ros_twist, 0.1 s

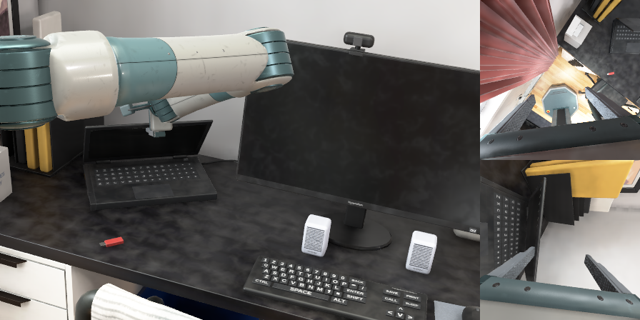R 692 -642 246, 92 -15 -36, 36 -6 93, 128. L 517 -73 460, 0 0 -100, 0 -100 0, 128. Camera -749 -136 851, 79 -43 -44, -44 -89 7

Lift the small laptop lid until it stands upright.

right_twist: {linear: {x: 0.113, y: -0.025, z: 0.081}, angular: {x: -0.03, y: -0.24, z: 0.00}}
right_gripper: {position: 0.128}
left_twist: {linear: {x: 0.000, y: 0.001, z: 0.000}, angular: {x: 0.00, y: 0.00, z: 0.00}}
left_gripper: {position: 0.128}
